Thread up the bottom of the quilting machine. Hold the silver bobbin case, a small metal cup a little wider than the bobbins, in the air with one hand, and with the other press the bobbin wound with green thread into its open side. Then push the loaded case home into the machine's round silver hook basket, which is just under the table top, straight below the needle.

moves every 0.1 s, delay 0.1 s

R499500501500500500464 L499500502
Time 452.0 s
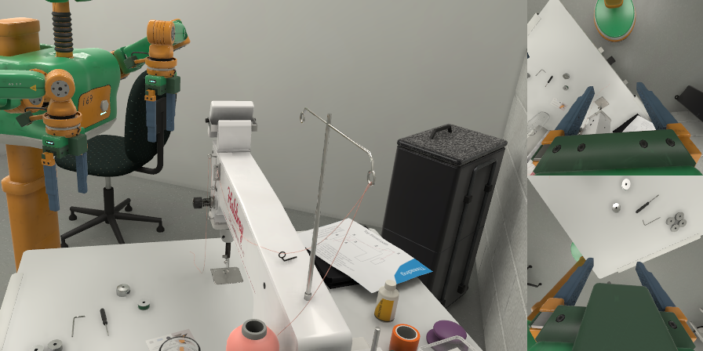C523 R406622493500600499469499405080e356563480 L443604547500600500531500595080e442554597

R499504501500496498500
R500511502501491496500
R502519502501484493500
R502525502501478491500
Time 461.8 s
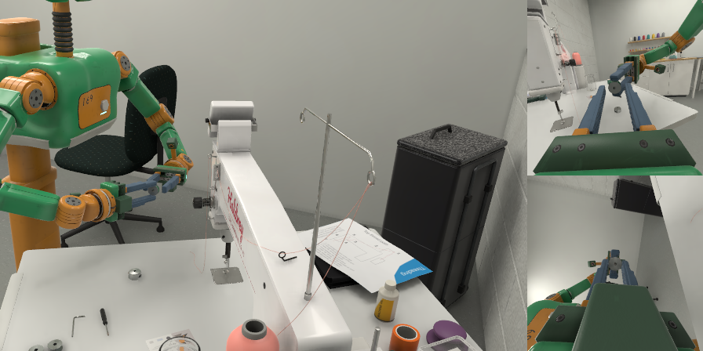C523 R441633537554513583498599486024e360610485 L440635539486486402401500514036e425623639

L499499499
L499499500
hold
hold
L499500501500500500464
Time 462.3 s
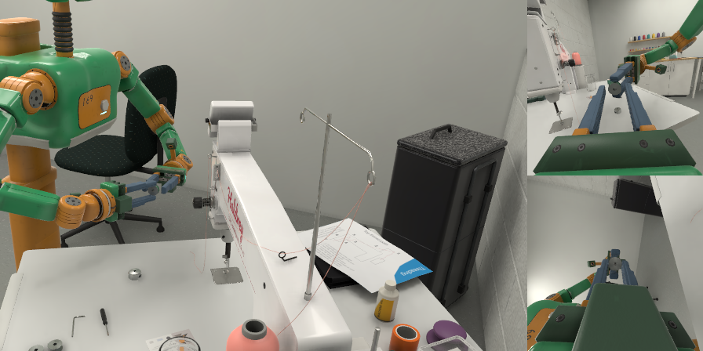C523 R441633537554513583498599486024e360610485 L440635538487486402401500514036e426623638

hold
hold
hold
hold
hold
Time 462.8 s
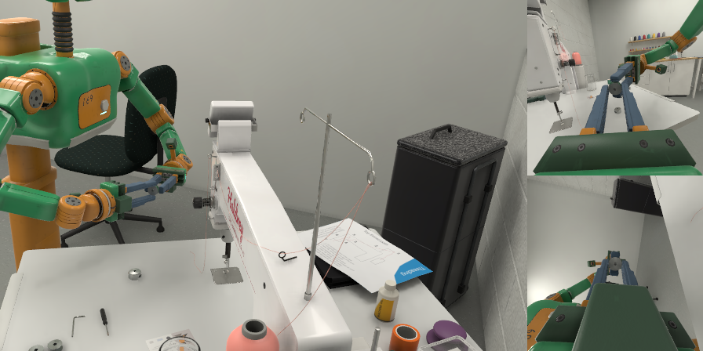C523 R440633537554513583498599486024e360610485 L440635538487486402401500513024e425623638

R500500500500500500512
hold
hold
hold
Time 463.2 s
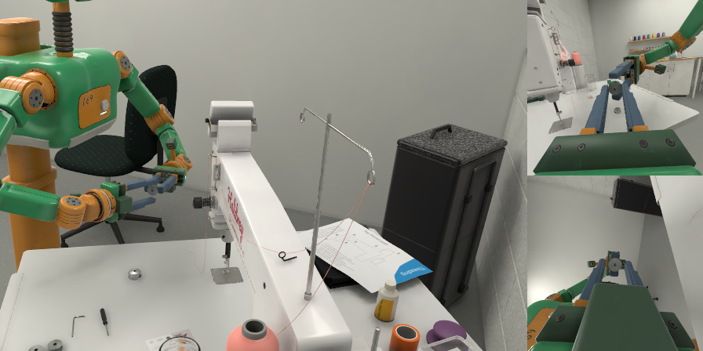C523 R441633537554513583498599486036e360610485 L440635538486486402401500514024e425623638

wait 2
R497498488499500499506e497500501
R495498475496500498500e495500501
R494504469489498496500e497497499
R494509470481496493500
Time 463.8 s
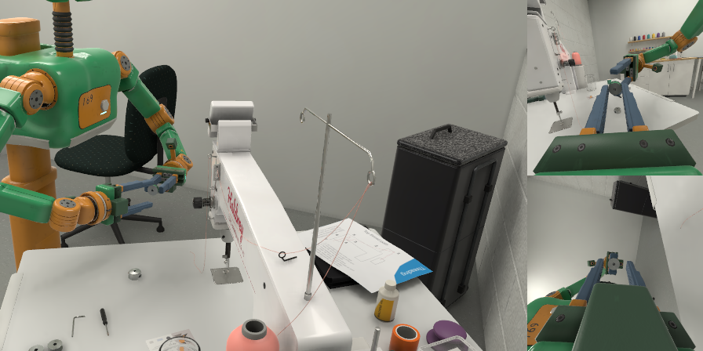C523 R439633530554515583500598482042e359610485 L440635538486486402401500514024e425623638

R495512476477496492500 L499497501503501499500
R496513482476496491500 L499493501507501497500e513486510
R496514484476495491500 L498489502511502495500
R496513484477495491500 L497486503513503494500
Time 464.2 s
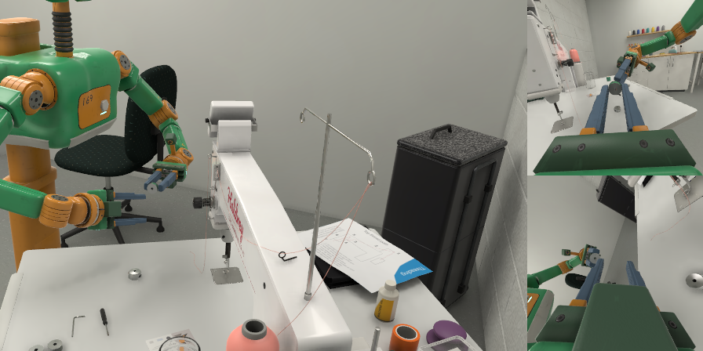C523 R438638520552535578514586452042e358605483 L440633538485494401401502515024e428620640

R496513484477495491500 L497485503514503493500
R495513483476496491500 L498485502514503493500
R495512483476496492500 L498485502514503494500
R496512483476496492500 L498484503514503494500
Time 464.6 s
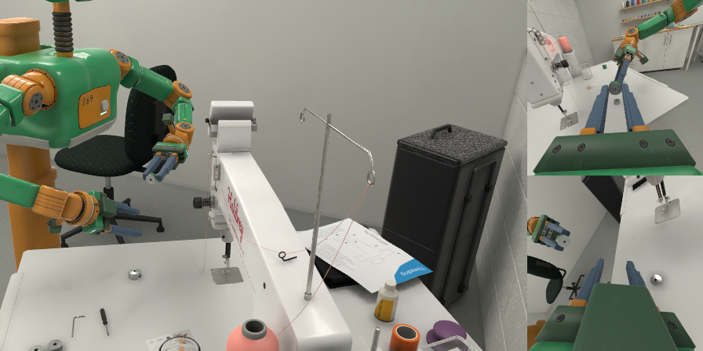C523 R436644513553553566528562427042e356600481 L438627538481517403402508520024e438606645

R496512482476496491500 L498483503514503493500
R496511482477496491500 L498484503515503493500
R496511483477496491500 L498484503515503493500
R498513484477496492500 L499484504515503493500
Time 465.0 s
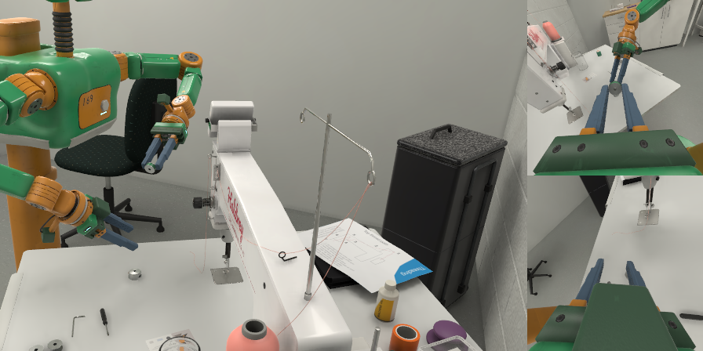C523 R435650505558566548539530413042e353593480 L437621539480539410404512527024e447582642

R501518488479496493500 L499484504515503494500
R504522492483496494500 L499484504514503493500
R505519497491498496500 L499483504514503493500
R505514502 L499484504514503494500
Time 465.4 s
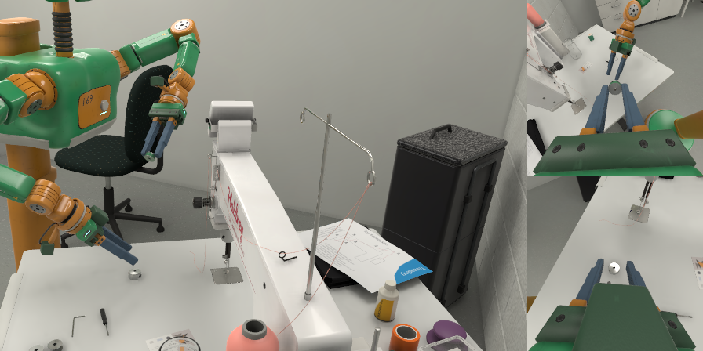C523 R437658500563570533546501411042e354591479 L437614541481560422407514534024e445558634

R502508503 L499487504511503495500
R499502502499500501500 L499490503507502496500
L499494502504501498500
hold
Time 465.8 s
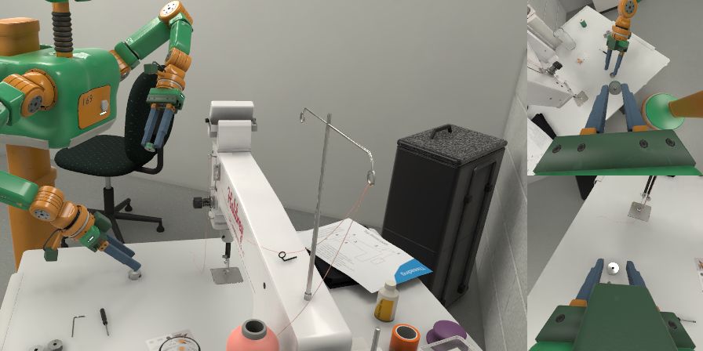C523 R438661500563571532545500411042e354596480 L437609542483572433409515539024e439546629

R500500501
hold
hold
hold
R500502502
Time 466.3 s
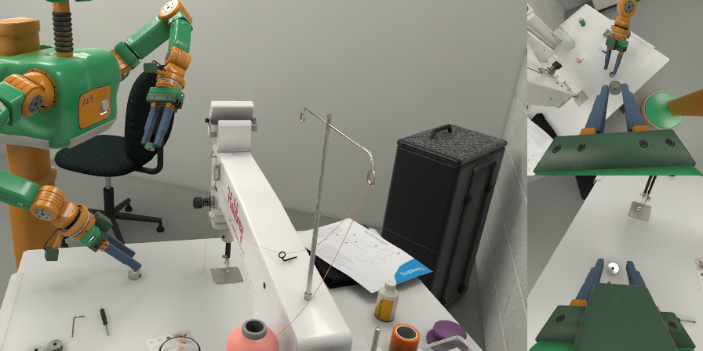C523 R438661500563571532545500411042e354596480 L437609542483573434409514539024e439545628

R501506504
R502510505501500500500
R501513504
R500510503
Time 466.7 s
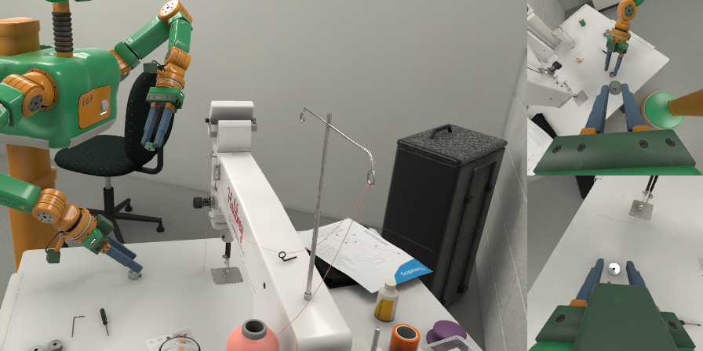C523 R438664501563571532545500411042e354600482 L437609542483573434409514539024e439545628

R499506502
hold
hold
hold
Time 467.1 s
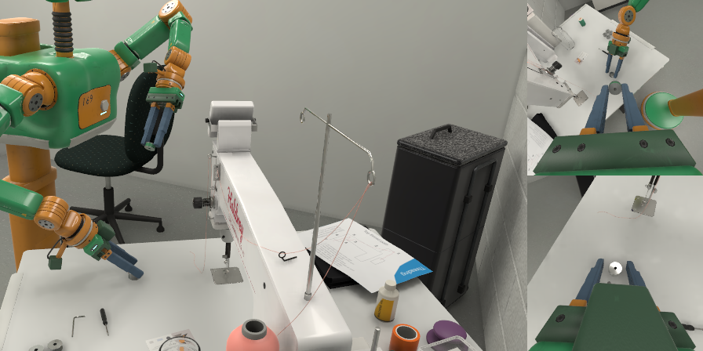C523 R439667502563571532545500411042e354603483 L437609542483573434409514539024e439545628

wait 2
R499500500
R499499499
R499499499
hold
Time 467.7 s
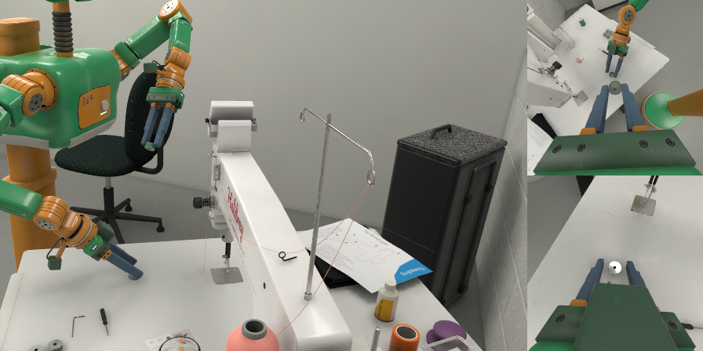C523 R439666501563571532545500411042e354603483 L437609542483573434409514539024e439546628

hold
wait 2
R499499501500500500460
R499500501500500500460
R499500501500500500468
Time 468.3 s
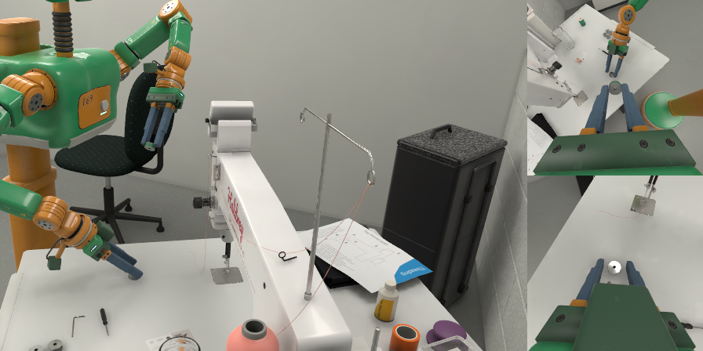C523 R439666501563571532545501411032e354603483 L437609542483573434409514539024e439546628

hold
hold
hold
R496486498
R492472497501501499500
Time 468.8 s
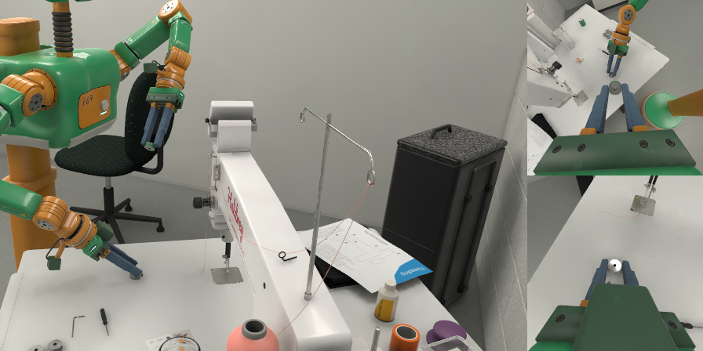C523 R438666501563571532545501411026e354603483 L437609542483573434409514539024e439546628

R491468505507502499500
R492470515514502500500e490486500
R493472520518503500500
R495477524523504499500
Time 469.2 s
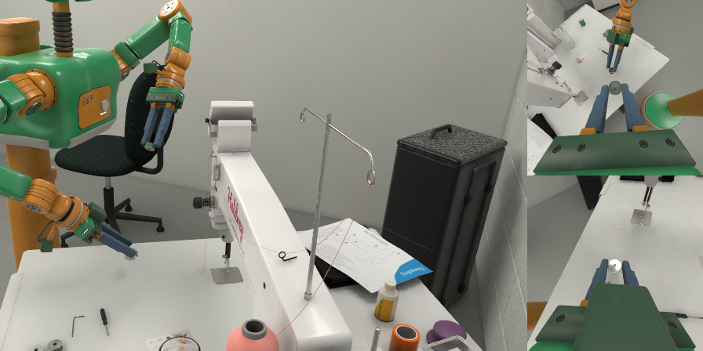C523 R435653504563566540543513411026e352591479 L437609542483573434409514539024e439546628

R497481529526505498500
R499483530528504498500
R499484528528504499500
R500483526527504500500
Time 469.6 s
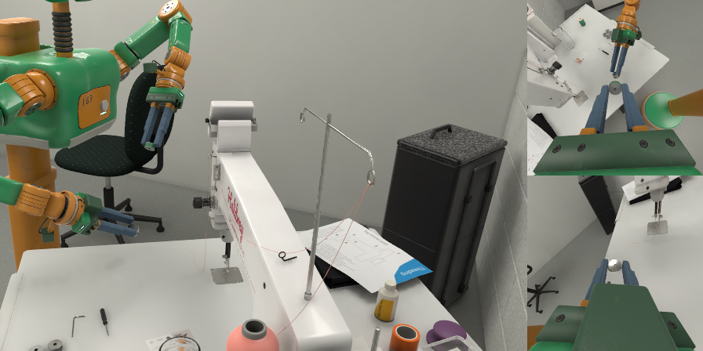C523 R434645515567546558538545419026e346599485 L437609542483573434409514539024e439546628

R499482524527504500500e496518513
R499482521527504499500e496518514
R499482518527505499500e496518516
R500481516527505500500e496520519
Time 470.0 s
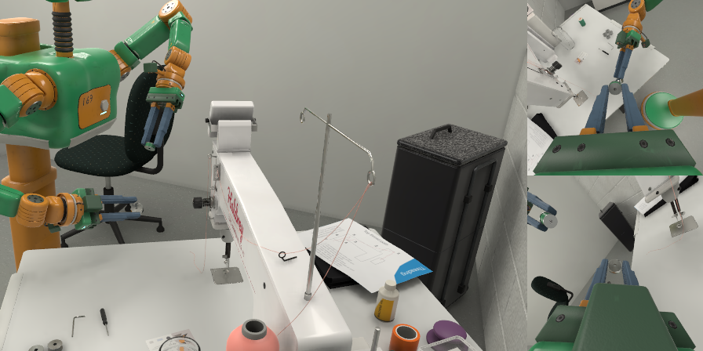C523 R434638524572521567534574441026e343608491 L437609542483573434409514539024e439546628

R500481513527504500500e496523525
R500481511527504499500e497524529
R500482509527504499500e497521529
R499483507527504499500e498518529
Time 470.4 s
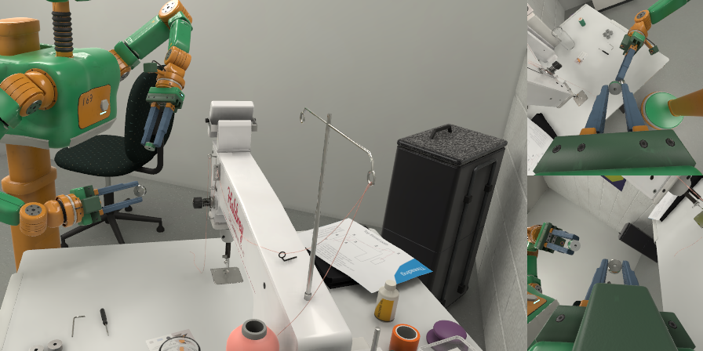C523 R434630529576493565531591473026e341617501 L437609542483573434409514539024e439545628

R499483504527504499500e499517532
R499484502527505500500e500515535
R499485500526504500500e502513536
R499487498526504499500e504511536
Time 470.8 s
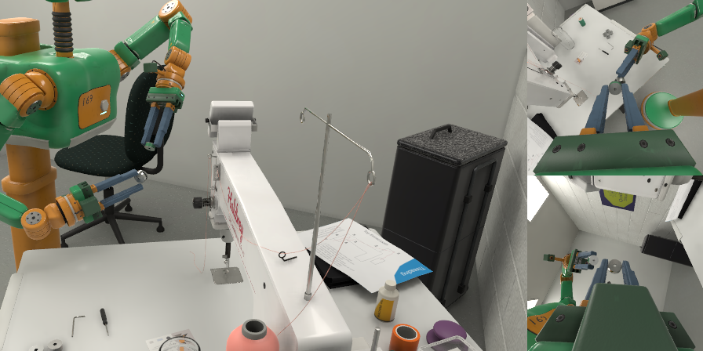C523 R433623529580469552531595509026e340624515 L437609542483573434409514539024e439546628

R500488498526504499500e505508537
R501486503523504500500e502504534
R502486508517503500500e499500526
R502488511509501500500
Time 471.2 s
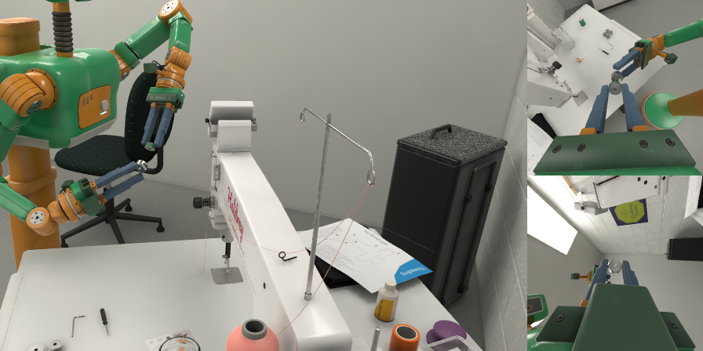C523 R433617529582454533532586540026e342627531 L437609542483573434409514539024e439546628

R502491511503500499500
R501495507
hold
hold
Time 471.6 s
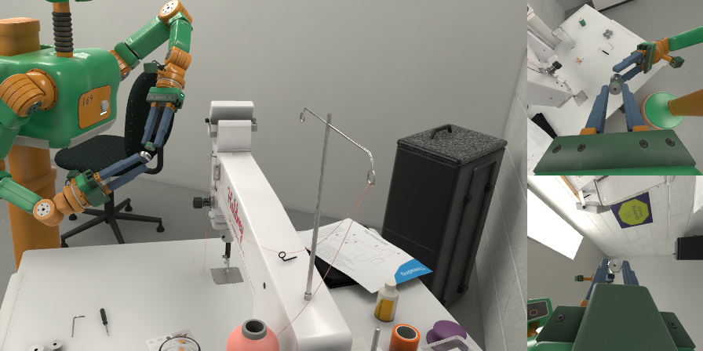C523 R434614533582451530533583544026e341627536 L437609542483573434409514539024e439546628

hold
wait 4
L498502499500499499500
L497504498499498498500
R499500500 L496504498499498498500
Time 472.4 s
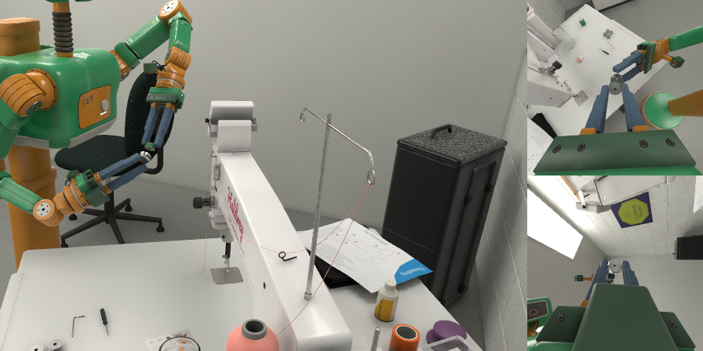C523 R434614533582452530533583544026e341627535 L437610542483573434409515539024e439545628

L496504498500498498500
L497504498
L498503497
L498502497
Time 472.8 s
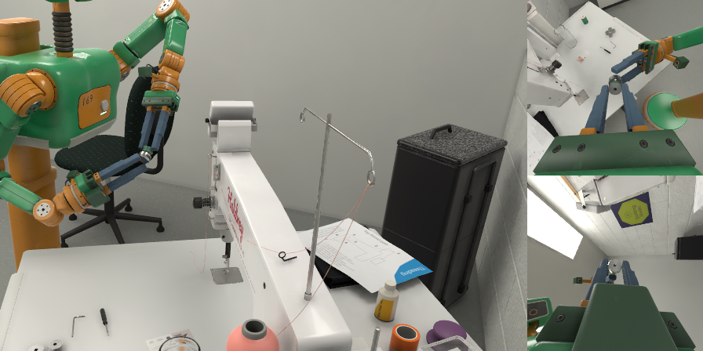C523 R434614533582452530533583544026e341627535 L436612541487573433408517536024e437543625

L498502498
L498501498499500500500
L498500498498500500500
L498501498495500501500
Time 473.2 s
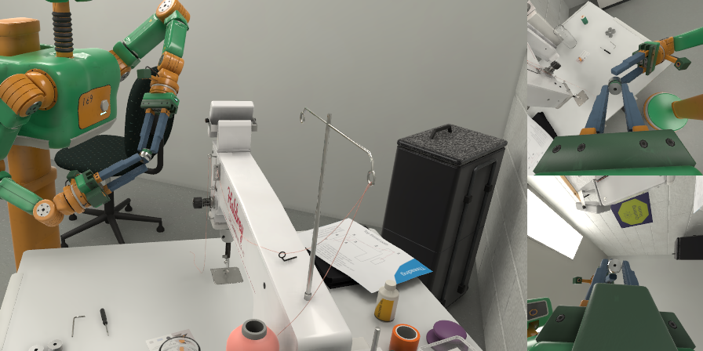C523 R434614533582452530533583544026e341627535 L435613539487573433408517536024e438543624

L498502498490501504500
L498503499487503506500
L499503500487503506500
L500502500488502505500
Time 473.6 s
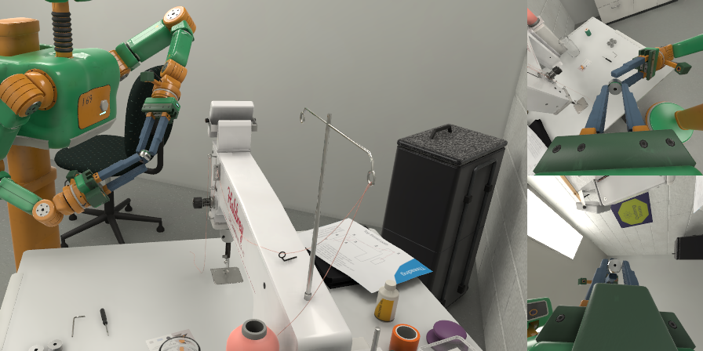C523 R434614533582452530533583544026e341627535 L435613538482563424408517536024e443552629

L499501500
hold
hold
hold
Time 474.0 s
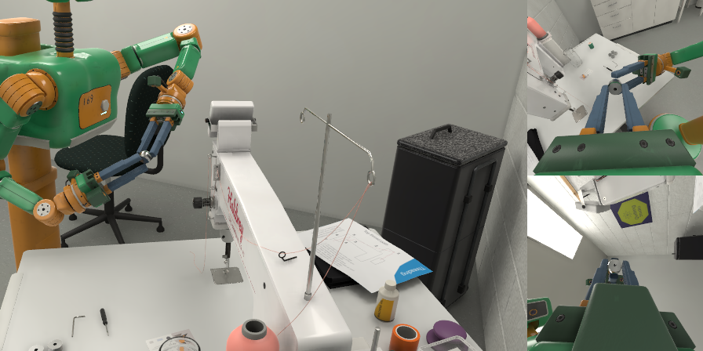C523 R434614533582452530533584544026e341627535 L435614538478553418408517535024e446561634

hold
L500501501500500500510
L499501501500500500507
hold
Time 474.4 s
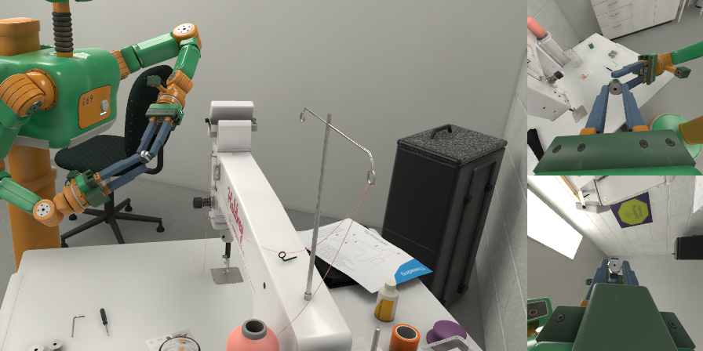C523 R434614533582452530533584544026e341627535 L435614538478553418408517535027e447561634

hold
hold
hold
L500497502500501501500
L502495503500503502500
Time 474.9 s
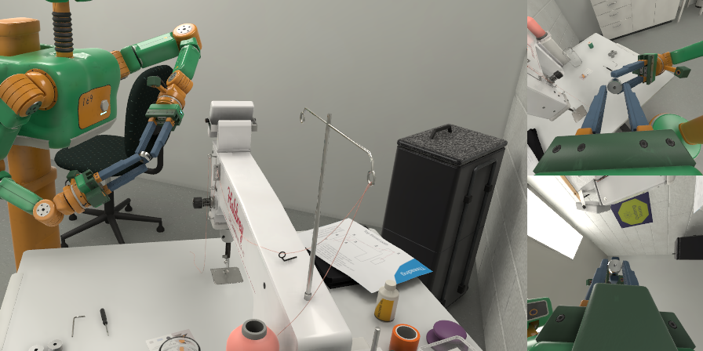C523 R434614533582452530533583544026e341627535 L435614538478553418408517535031e447561634

L505497501
L507499498
L509499496
L509499496
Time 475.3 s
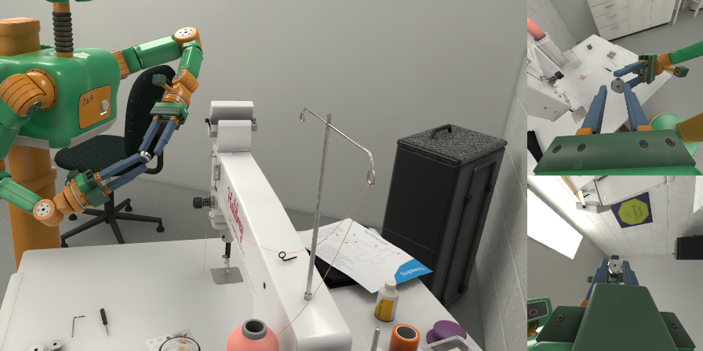C523 R434614533582452530533583544026e341627535 L437613538475553419409515538031e447564634

L505501496
L500503495
L497503495
L497503495
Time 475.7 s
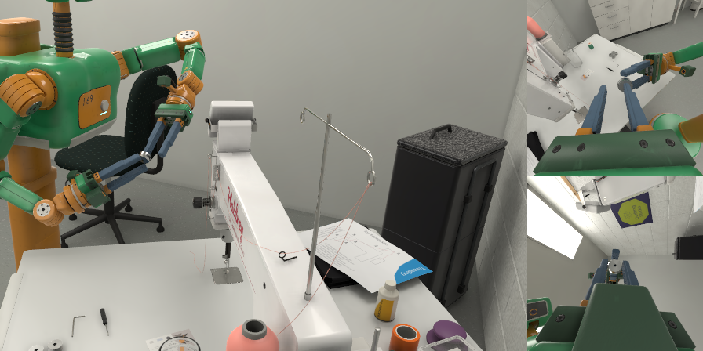C523 R434614533582452530533583544026e341627535 L439613536475553419409515538031e448565633

L497504495
L497504495
hold
L498503496
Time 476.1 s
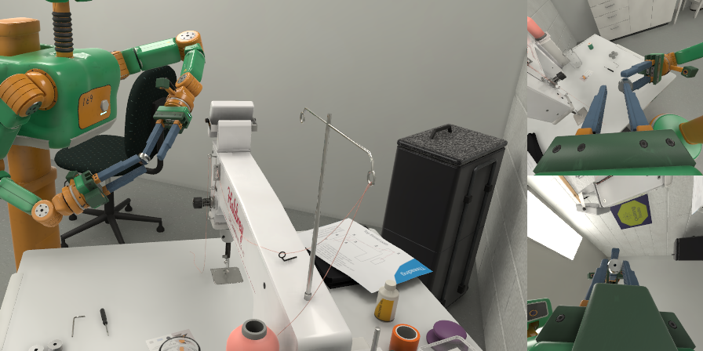C523 R434615532583452530533583544027e341627535 L439614535475553419409515538030e449565631

hold
hold
hold
L497503496
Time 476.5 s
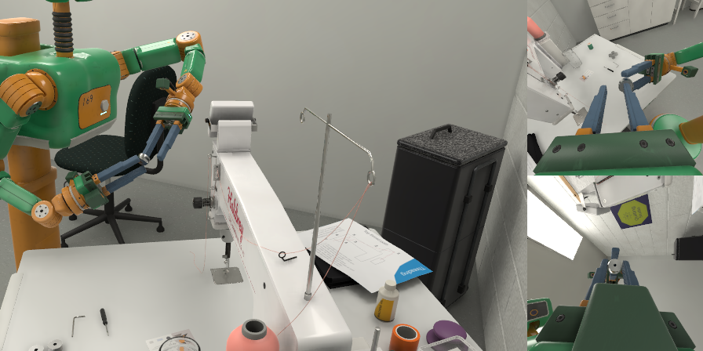C523 R434615532583452530533583544027e341627535 L439614534474553419409515538030e449566631

L497504495
L497504495
L497504495
hold
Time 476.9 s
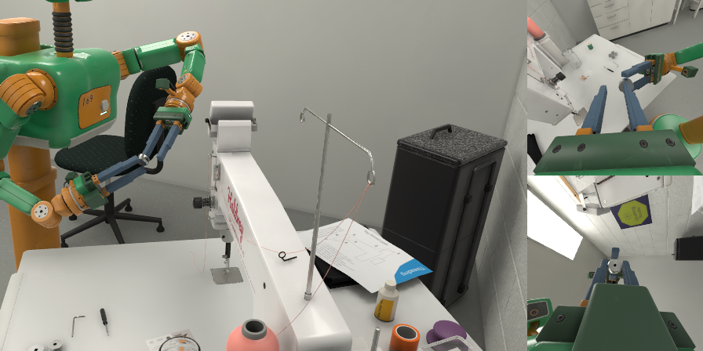C523 R434615531583452529533583544027e341627535 L439614534474553419409515539030e449566630

hold
hold
L500496507
L503490517
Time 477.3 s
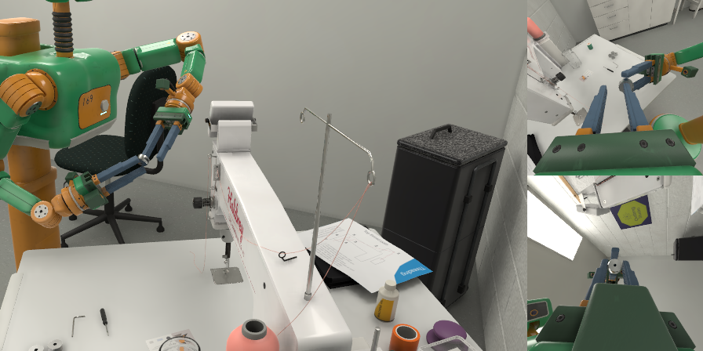C523 R434615531583452529533584544027e341627535 L439614534474553419409515539030e449566630

L503492515
hold
hold
hold
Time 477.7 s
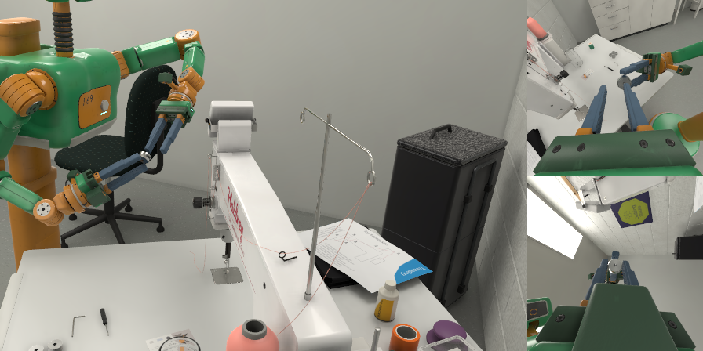C523 R434614533582452530533583544026e341627535 L440611539475553419409515538031e447565636

L499499500
R499500501499500500500
R500503501494498499500
R501506501488496498500
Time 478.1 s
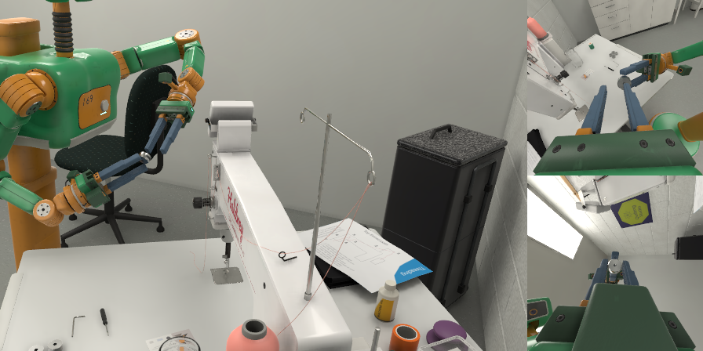C523 R434614533582452530533584544026e341627535 L440611539475553419409515538031e447565636

R503510500482494496500
R504513500477493495500
R504514500475493495500
R503514500475493495500
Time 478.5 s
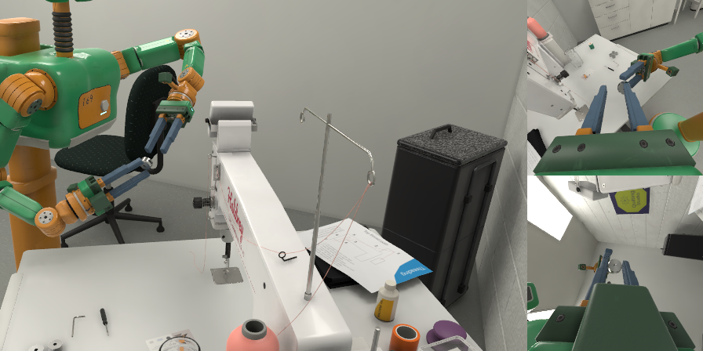C523 R436618533576457548535590525026e346630526 L440611539475553419409515538031e447565636

R503514500475492494500
R504515500474492494500
R504515500474493495500
R504515499475493495500
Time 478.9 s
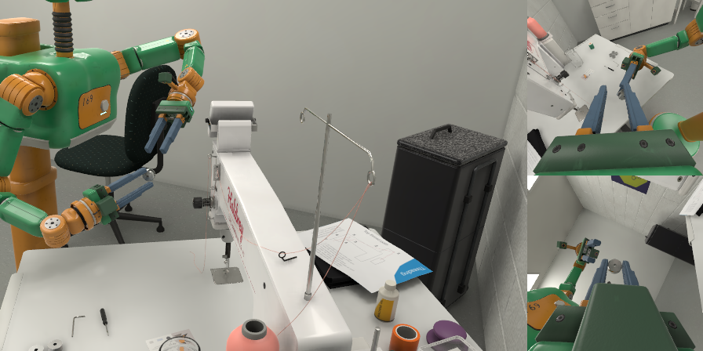C523 R438624533566473570543590494026e353631514 L440611539475553419409515538031e447565636

R504516499475493495500
R504516498475492494500
R503515498474492494500
R504516497474493495500
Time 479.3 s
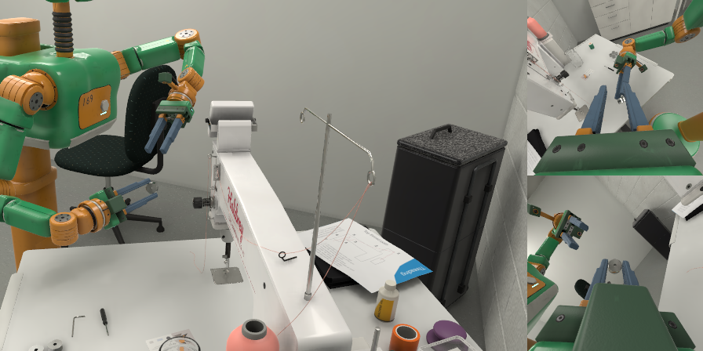C523 R440631532557497582552579467026e360629505 L440611539475553419409515538031e447565636

R504516497475493495500
R504516496475492494500
R504516495474492494500
R504515495474493494500
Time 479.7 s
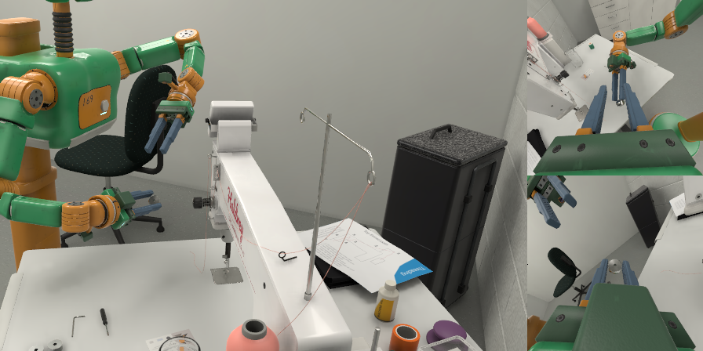C523 R442638530548524584563558447026e365625499 L440611539475553419409515538031e447565636

R505515495475493494500
R505515495475492494500
R505516494475492494500
R505519494475493494500
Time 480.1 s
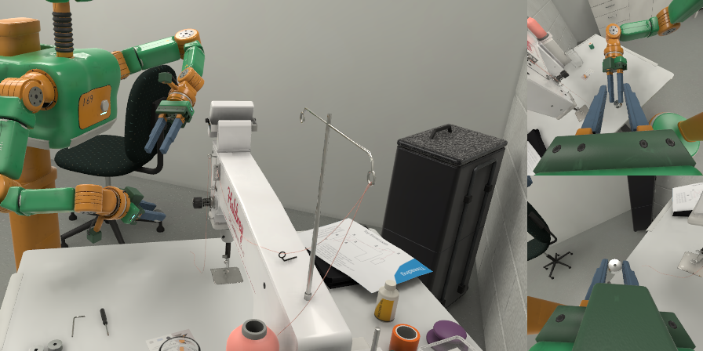C523 R445645528542551575573529438026e370622494 L440611539475553419409515538031e447565636

R505526496477493495500
R505532498481494496500
R503531500489497497500
R501526502495499499500
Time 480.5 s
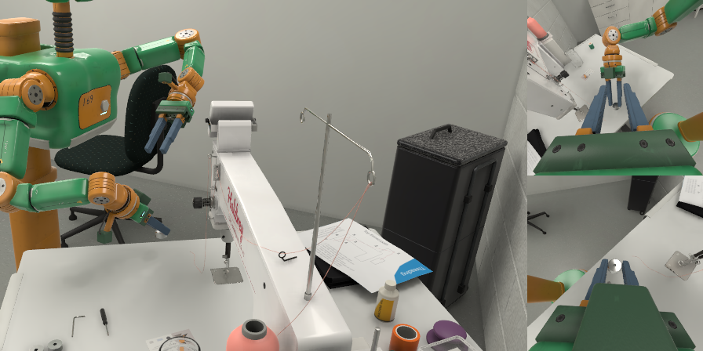C523 R448656526540570559580504441026e373622494 L440611539475553419409515538031e447565636

R500517502
R499508502
R499503501
hold
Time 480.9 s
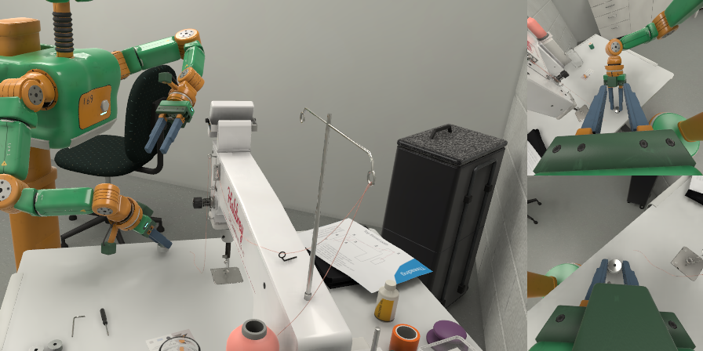C523 R448664526540572556581500441026e373624496 L440611539475553419409515538031e447565636

hold
hold
R499500501
R499502501
R499504501
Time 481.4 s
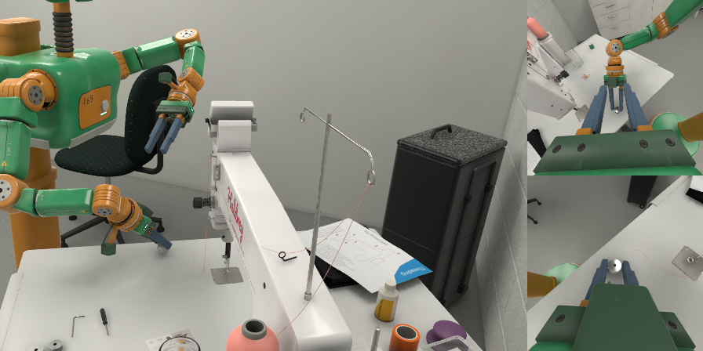C523 R448665526540572556581500441026e373624496 L440611539475553419409515538031e447565636

R499505500
R499505500
R499505501
R499505501
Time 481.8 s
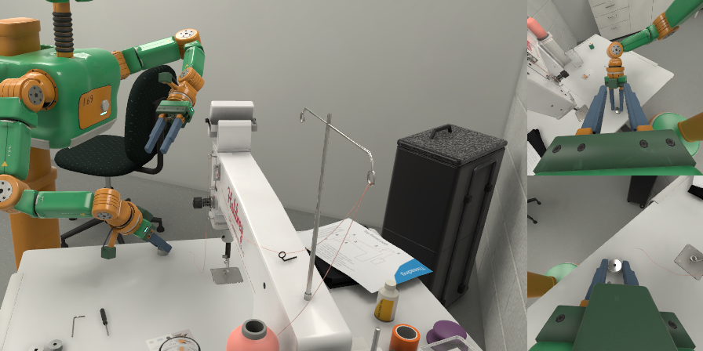C523 R448667526541572556581501441026e373624497 L440611539475553419409515538031e447565636

R499500501
hold
hold
hold
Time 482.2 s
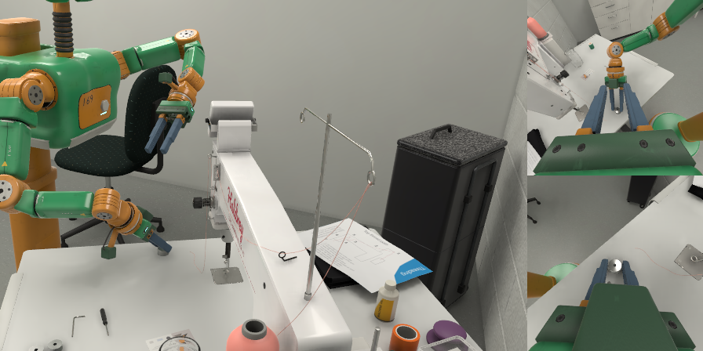C523 R448667526540572556581501441026e373624497 L440611539475553419409515538031e447565636

hold
hold
R499500501500500500514
hold
hold
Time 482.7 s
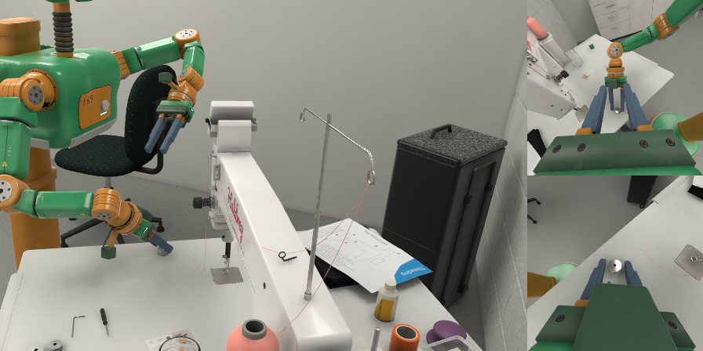C523 R448667526541572556581500441041e373624497 L440611539475553419409515538031e447565636

hold
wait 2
R495488495 L499504500500505495511
R492474488500500499500 L499509499500510489500
R490460482500501498500 L499514497500516483500
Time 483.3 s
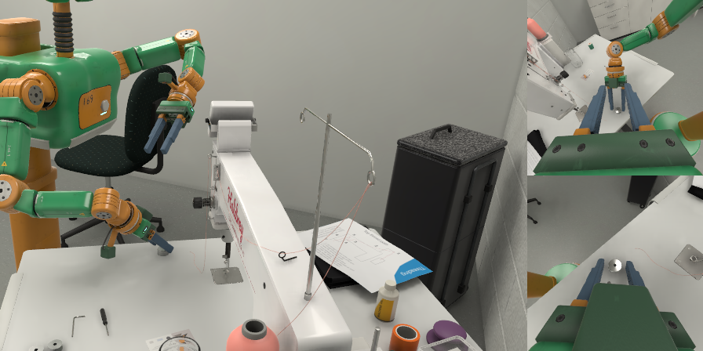C523 R448665526541572556581500441040e372624496 L440612539474553419410517540042e447565635

R491450479499501496500 L500517497500520480500
R494444480498501493500 L501518497500521478500
R498442482497501490500 L501518497500521477500
R501441485496501488500 L501518497501521477500
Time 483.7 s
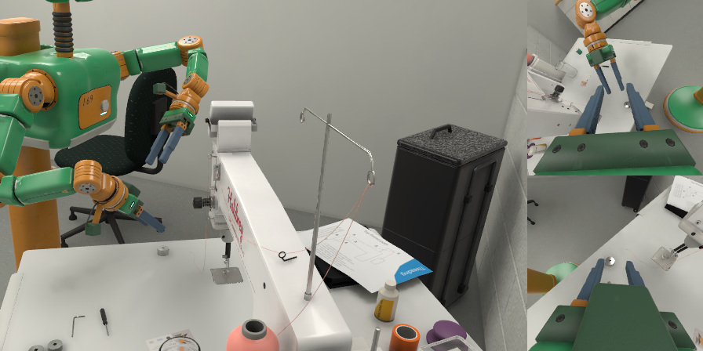C523 R444645518545571553580494440040e367616488 L440619537469561427432540562042e450569629

R503440486496501487500 L501518498501521477500
R503439486496502486500 L502518498500521477500
R503438487496502486500e504484491 L502518498500521478500
R502438488497501486500 L503518497500521478500
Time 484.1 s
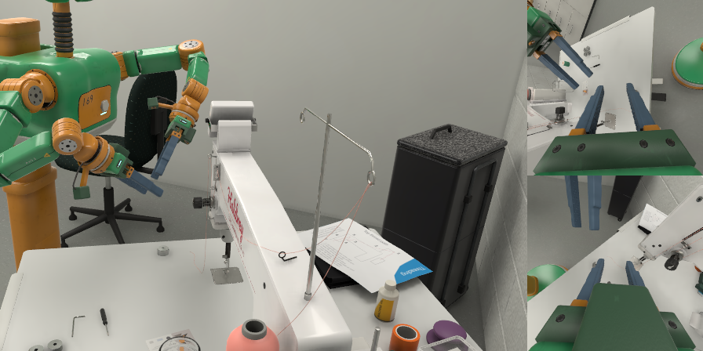C523 R445620511559566547576476440040e365607482 L441627535470572437472556578042e452570622

R502438488497501486500 L503517497500521477500
R501438488496502487500 L503517497500521477500e499496482
R500438488496502487500 L503517498500521478500e498495482
R500438488496501487500 L504517498500521478500e498497483
